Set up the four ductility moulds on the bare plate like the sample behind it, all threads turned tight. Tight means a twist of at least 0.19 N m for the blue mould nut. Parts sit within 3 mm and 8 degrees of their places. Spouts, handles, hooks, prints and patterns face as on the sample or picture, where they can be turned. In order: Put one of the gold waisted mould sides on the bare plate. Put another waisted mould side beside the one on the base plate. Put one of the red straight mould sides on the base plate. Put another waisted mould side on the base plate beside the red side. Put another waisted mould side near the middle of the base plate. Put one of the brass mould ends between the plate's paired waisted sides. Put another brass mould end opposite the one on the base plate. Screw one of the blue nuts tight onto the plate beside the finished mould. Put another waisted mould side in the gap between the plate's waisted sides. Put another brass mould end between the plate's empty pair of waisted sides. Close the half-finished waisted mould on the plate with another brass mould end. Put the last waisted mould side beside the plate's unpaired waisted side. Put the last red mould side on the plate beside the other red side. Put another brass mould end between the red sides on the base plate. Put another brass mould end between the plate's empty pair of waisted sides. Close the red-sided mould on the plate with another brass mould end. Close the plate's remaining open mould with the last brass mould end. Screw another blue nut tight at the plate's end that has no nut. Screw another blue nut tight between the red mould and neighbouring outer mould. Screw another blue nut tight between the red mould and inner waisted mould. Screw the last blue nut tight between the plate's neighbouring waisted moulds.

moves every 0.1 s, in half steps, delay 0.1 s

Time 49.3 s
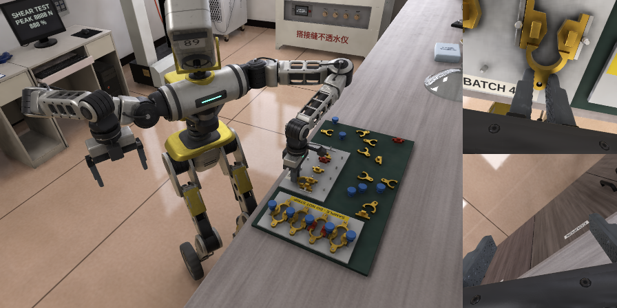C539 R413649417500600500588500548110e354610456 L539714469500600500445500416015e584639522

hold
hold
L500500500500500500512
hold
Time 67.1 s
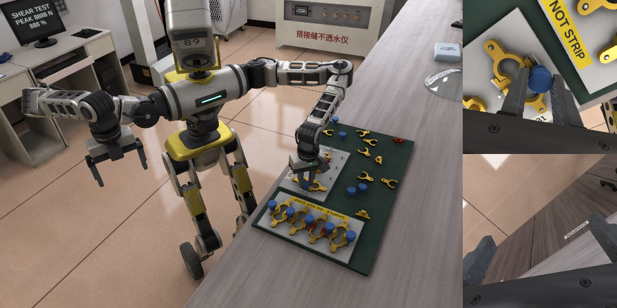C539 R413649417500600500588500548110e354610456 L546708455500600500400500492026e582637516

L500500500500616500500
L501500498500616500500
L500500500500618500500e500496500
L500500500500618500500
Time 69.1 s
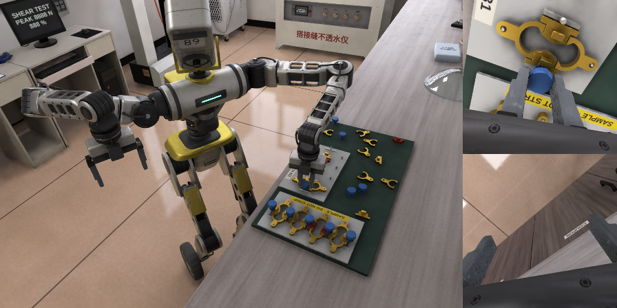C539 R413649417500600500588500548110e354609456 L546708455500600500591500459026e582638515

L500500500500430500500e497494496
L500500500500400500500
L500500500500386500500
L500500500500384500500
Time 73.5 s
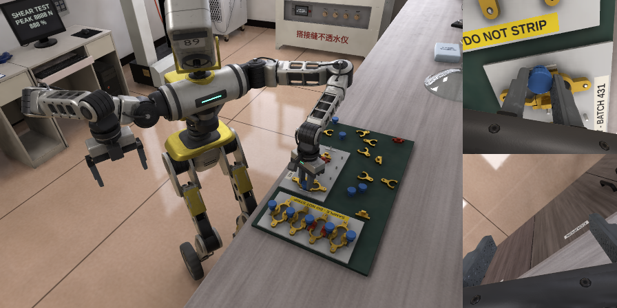C539 R413649417500600500588500548110e354610456 L546708455500600500456500590026e582637515

L500500500500618500500
L500500500500618500500e497496496
L500500500500616500500
L500500500500616500500
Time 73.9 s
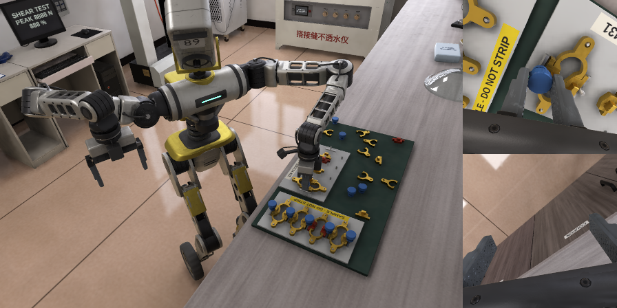C539 R413649417500600500588500548110e354610456 L546708455500600500543500591026e582637515

L500500500500616500500
L500500500500618500500
L500500500500618500500e500496500
L500500500500616500500
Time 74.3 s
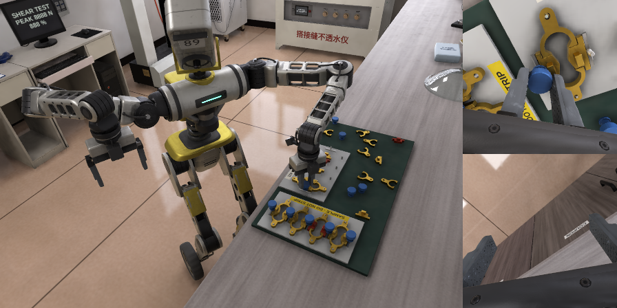C539 R413649417500600500588500548110e355610456 L546708455500600500597500523026e582638516

L500500500500590500500
L500500500500542500500
L500500500500510500500
hold
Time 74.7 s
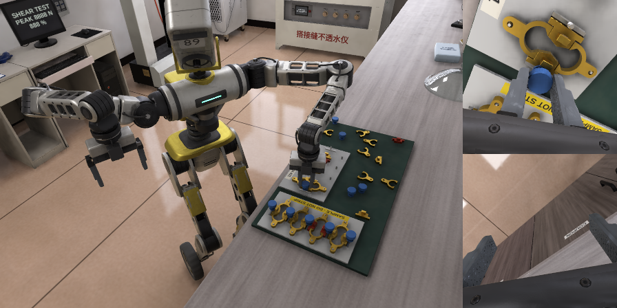C539 R413649417500600500588500548110e354610456 L546708455500600500596500472026e582637515

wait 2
L500500500500484500510
L500500500500464500509
L500500500501430498500
L500500500500400500500e500494500
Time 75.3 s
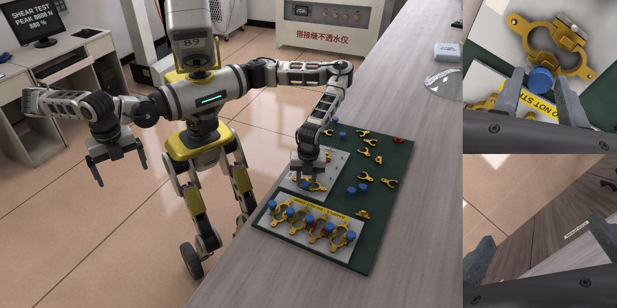C539 R413649417500600500588500548110e354610456 L546708455500600500599500485036e582637515

L500500500500386500500
L500500500500384500500
L498500499500384500500
L500500500500382500500e500498500
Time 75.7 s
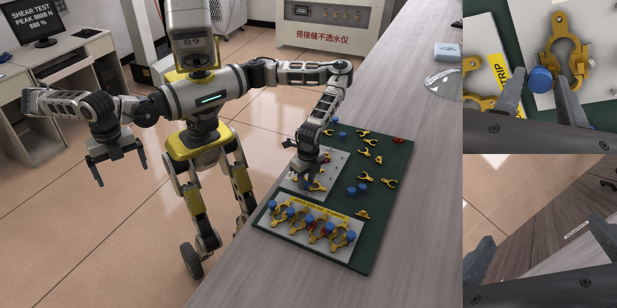C539 R413649417500600500588500548110e354609456 L546708455500600500579500562035e582637515

L500500500500382500500
L500500500500384500500
L500500500500384500500e500500500
L500500500500384500500
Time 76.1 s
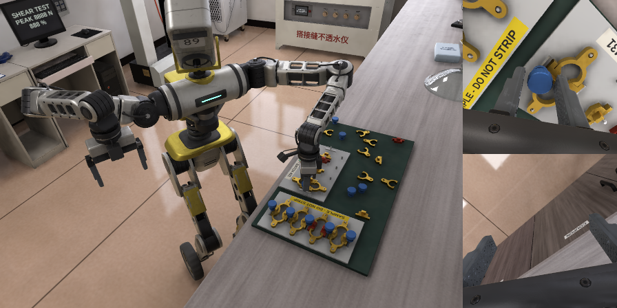C539 R413649417500600500588500548110e354609456 L545708455500600500501500600035e582637515

L500500500500384500500
L500500500500382500500e501496503
L500500500498382499500
L500500500500384500500
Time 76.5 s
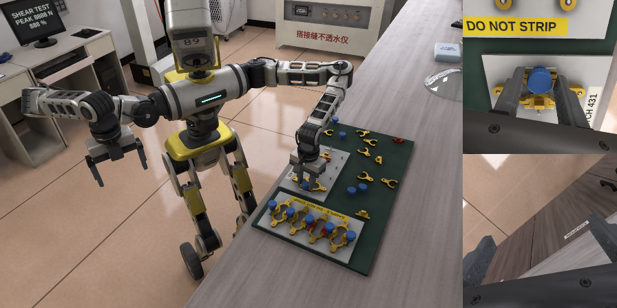C539 R413649417500600500588500548110e354610456 L546708455500600500422500563035e582637515

L500500500500384500500
L500500500500384500500e500494500
L500500500500384500500
L500500500500382500500
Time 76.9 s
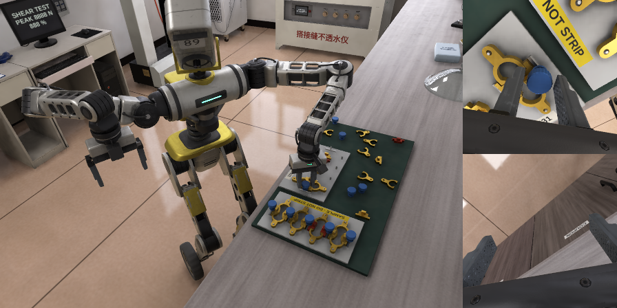C539 R413649417500600500588500548110e354610456 L546708455500600500402500479035e582637515

L500500500500382500500
L500500500500392500500e497494496
L500500500500434500500
L500498500500478500500
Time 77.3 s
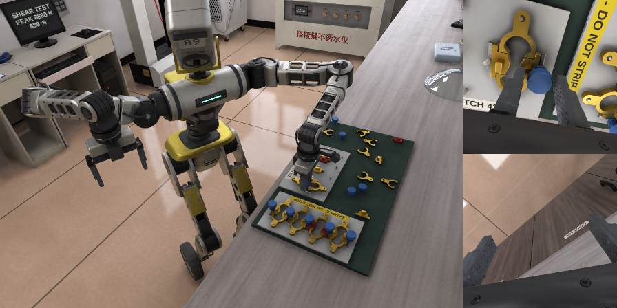C539 R413649417500600500588500548110e354610456 L546708455500600500453500412035e582637515

L500500500
L500500500500500500500
hold
L500500500500500500465
hold
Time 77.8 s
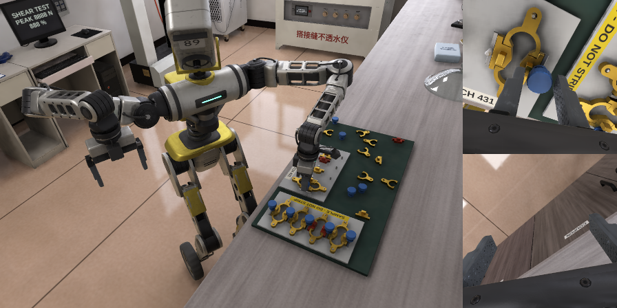C539 R413649417500600500588500548110e355610456 L546708455500600500462500407035e582636515

hold
hold
L500500500500508500500
L500502500500550500500
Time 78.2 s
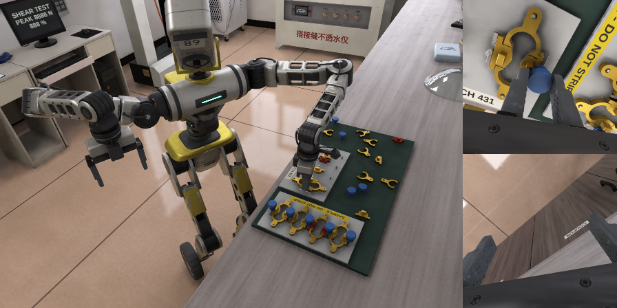C539 R413649417500600500588500548110e355610456 L546708455500600500461500408026e582636515

L500502500500594500500
L500502500500612500500
L500502500500616500500
L500502500500616500500e500498500
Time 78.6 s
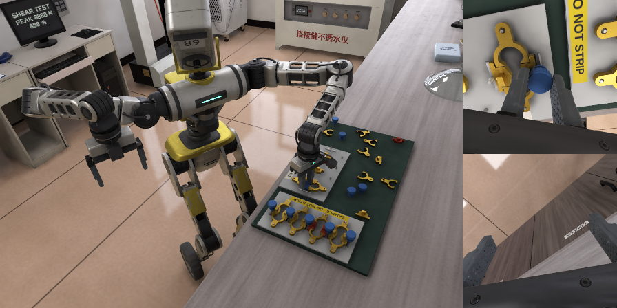C539 R413649417500600500588500548110e355610456 L546708455500600500411500454026e582637515

L500502500500616500500
L500502500500618500500
L500502500500618500500
L500502500500616500500e500496500
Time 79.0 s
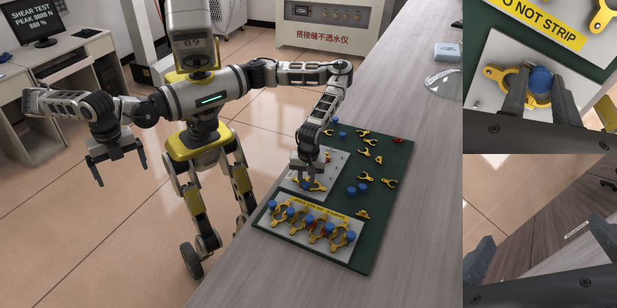C539 R413649417500600500588500548110e355610456 L546708455500600500409500541026e582637515

L500502500500616500500
L500502500500616500500
L500502500500618500500
L500502500500618500500e500498500
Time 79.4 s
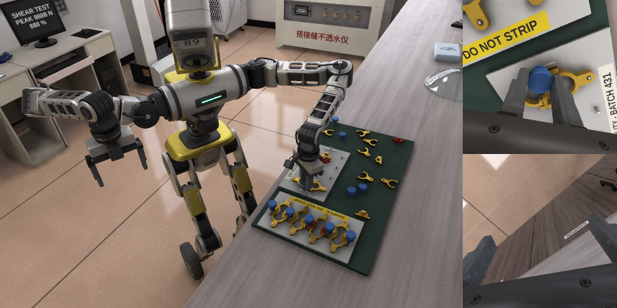C539 R413649417500600500588500548110e355610456 L546708455500600500474500597026e582637515

L500502500500616500500
L500502500500616500500
L500502500500616500500
L500502500500616500500e500496500
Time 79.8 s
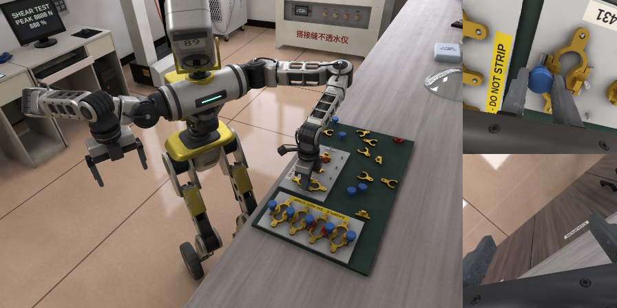C539 R413649417500600500588500548110e354610456 L546708455500600500559500581026e582637515

L500502500500618500500
L500502500500618500500
L500502500500608500500
L500502500500566500500
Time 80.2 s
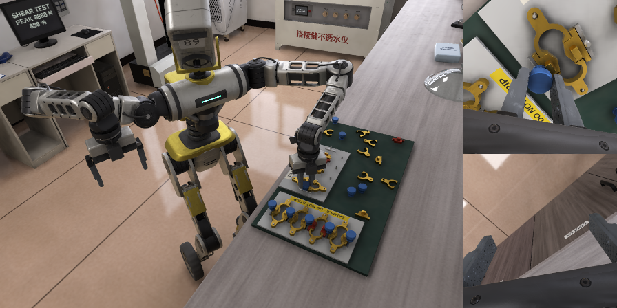C539 R413649417500600500588500548110e354610456 L546708455500600500600500505026e582637515

L500500500500524500500
hold
hold
hold
L500500500500484500510
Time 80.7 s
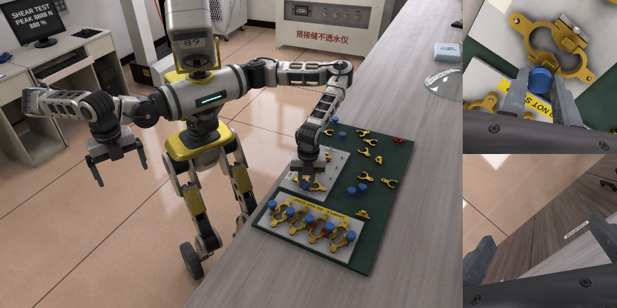C539 R413649417500600500588500548110e354610456 L546708455500600500599500485026e582638515

L500500500500462500509
L500500500500430500500e500494500
L500500500500400500500
L500500500500386500500
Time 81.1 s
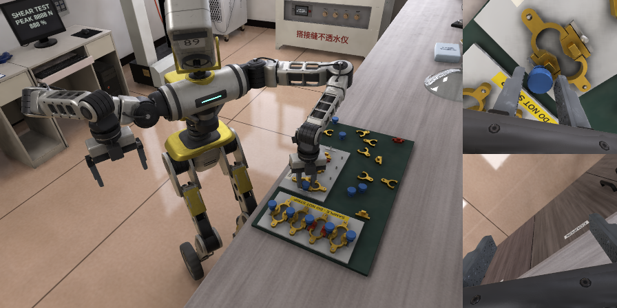C539 R413649417500600500588500548110e354609456 L546708455500600500599500515036e582637515

L501500498500382500500
L500500500500382500500e497494496
L500500500500384500500
L498500499500384500500
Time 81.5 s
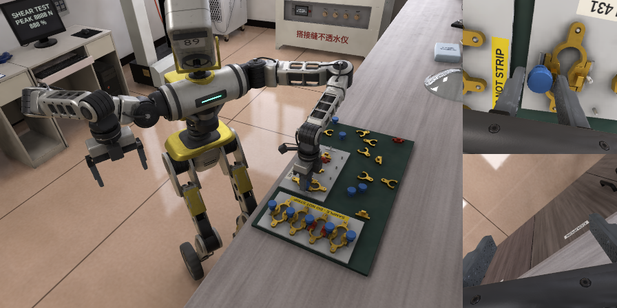C539 R413649417500600500588500548110e354610456 L546709455500600500551500586035e582637515

L500500500500384500500
L500500500500384500500
L500500500500384500500e500496500
L500500500500382500500
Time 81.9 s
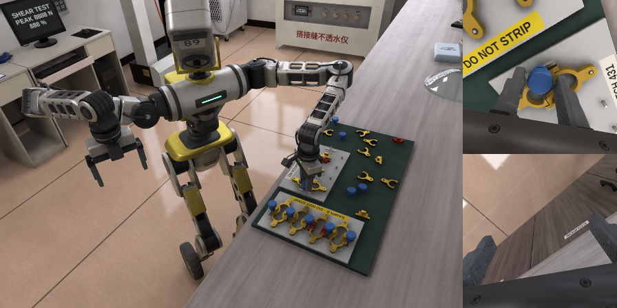C539 R413649417500600500588500548110e355610456 L546708455500600500465500594035e582637515

L500500500498382499500
L500500500500384500500
L500500500500384500500e500498500
L500500500500384500500
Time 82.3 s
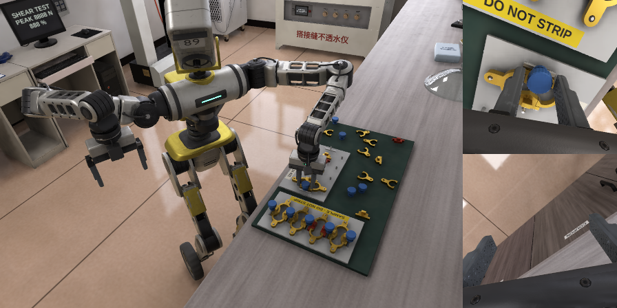C539 R413649417500600500588500548110e354610456 L546708455500600500405500532035e582637515

L500500500500384500500
L500500500500382500500e500498500
L500500500500382500500
L500500500500384500500
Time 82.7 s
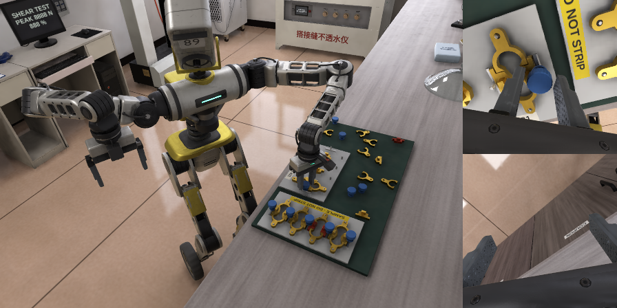C539 R413649417500600500588500548110e354610456 L546708455500600500416500446035e582637515

L500500500500392500500
L500500500500432500500e500496500
hold
hold
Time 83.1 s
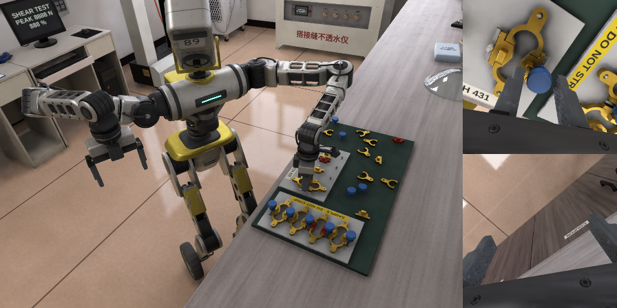C539 R413649417500600500588500548110e354609456 L546708455500600500474500403035e582637515

hold
L500500500500500500465
hold
hold
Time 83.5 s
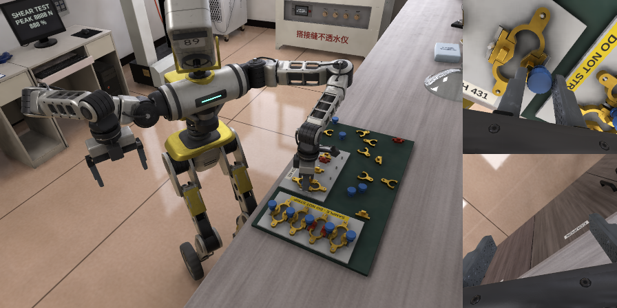C539 R413649417500600500588500548110e354609456 L546708455500600500475500403027e582637515

hold
L500500500500526500500
L500500500500570500500
L500500500500598500500
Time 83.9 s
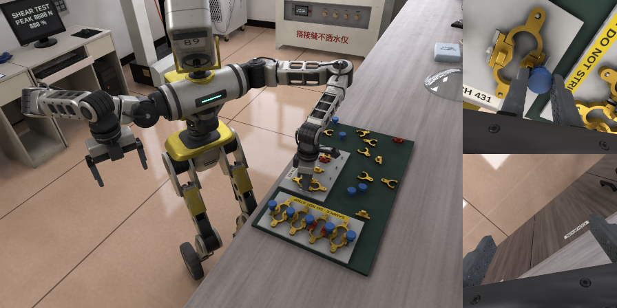C539 R413649417500600500588500548110e354609456 L546708455500600500461500408026e582637515

L500500500500606500500
L500500500500608500500e497492496
L500500500500608500500
L500500500500608500500
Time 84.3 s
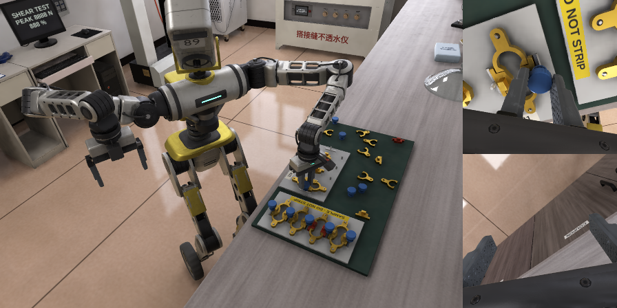C539 R413649417500600500588500548110e354610456 L546708455500600500406500465026e582637515

L500500500500608500500
L500500500500608500500
L500500500500608500500
L500500500500608500500e500496500
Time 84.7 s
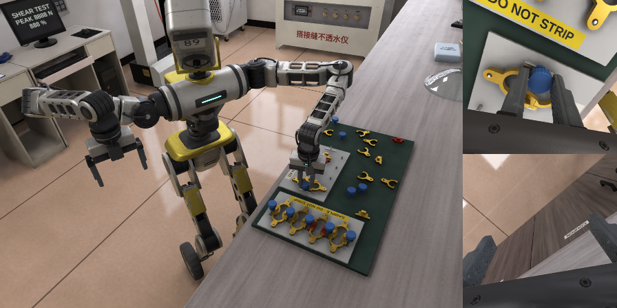C539 R413649417500600500588500548110e355610456 L546708455500600500411500546026e582637515

L500500500500608500500
L500500500500608500500
L500500500500608500500
L500500500500608500500e500496500
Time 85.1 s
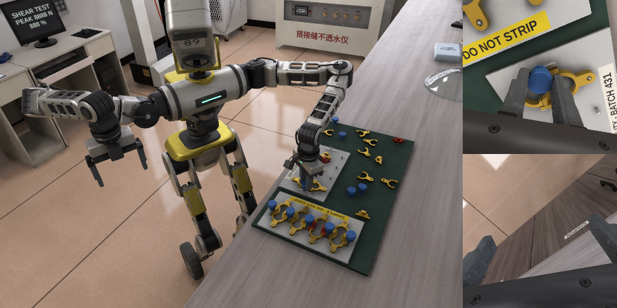C539 R413649417500600500588500548110e354610456 L546709455500600500473500596026e582637515

L500500500500608500500
L500500500500608500500
L500500500500610500500
L500500500500610500500
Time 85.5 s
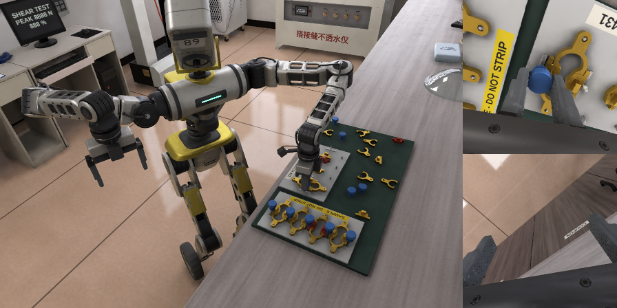C539 R413649417500600500588500548110e354610456 L546709455500600500553500585026e582637515

L500500500500608500500e500496500
L500500500500584500500
L500500500500542500500
hold
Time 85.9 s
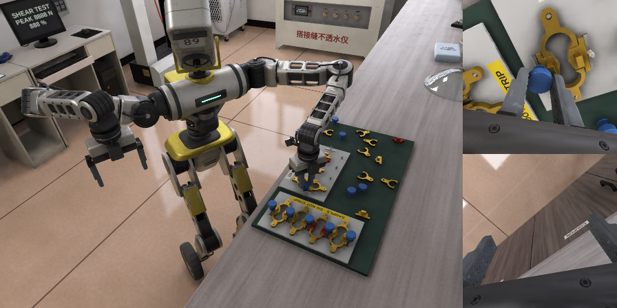C539 R413649417500600500588500548110e354609456 L546709455500600500594500534026e582637515

hold
L500500500500488500510
L500500500500470500509
L500500500500452500500
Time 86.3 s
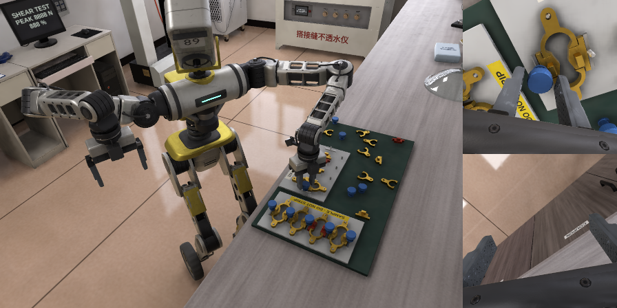C539 R413649417500600500588500548110e354609456 L546709455500600500592500539036e582637515

L500500500500446500500
L500500500500464500500
hold
hold
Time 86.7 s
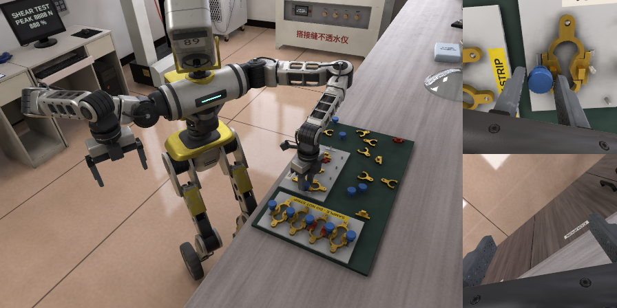C539 R413649417500600500588500548110e354609456 L546709455500600500576500565035e582638515

hold
hold
L500500500500500500465
hold
hold
